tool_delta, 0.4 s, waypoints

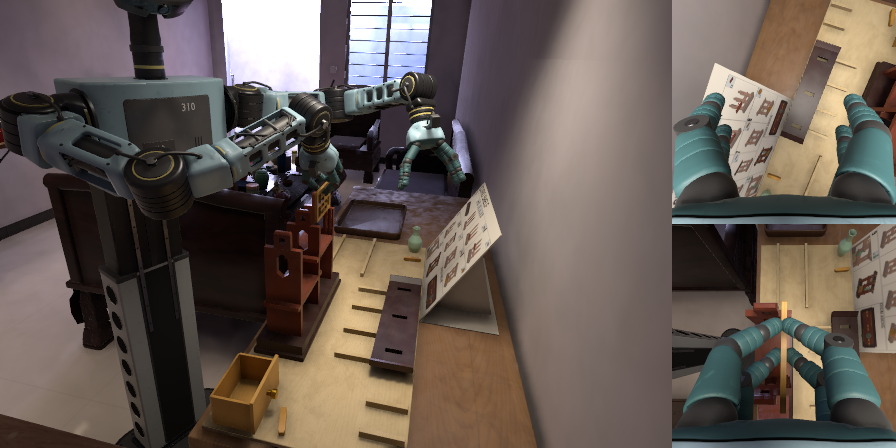R -18 292 942, 13 81 58, 97 1 -23, 0, tips 19 -8 130, 19 5 130, -19 7 132, -19 -7 132. L 227 265 906, 14 88 -46, -99 10 -11, 112, tips 19 66 131, 19 -66 131, -19 -67 131, -19 66 131. Base. Camera 628, 1 39 92, 100 -3 0

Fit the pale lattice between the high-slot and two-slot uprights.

R496499509500500500500t500501499i500496499m500494497r500507497 L500500500t500500500i500500500m500500500r500500499 B500500500
